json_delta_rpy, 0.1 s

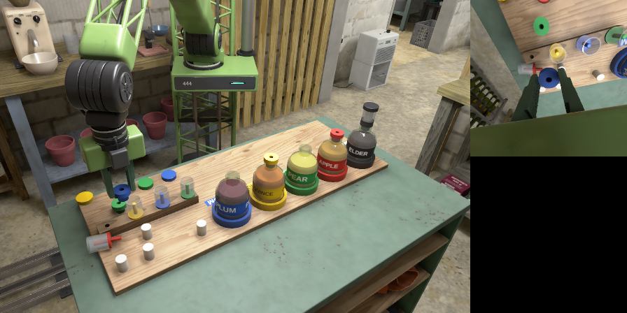R 969 -163 132, 0 -1 -100, -49 87 -1, 33. Base. Camera 1564 29 638, -82 6 -58, 6 100 2

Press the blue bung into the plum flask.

{"arm": {"position": {"x": -4.3, "y": 23.1, "z": 5.6}, "grip": 0.00}}
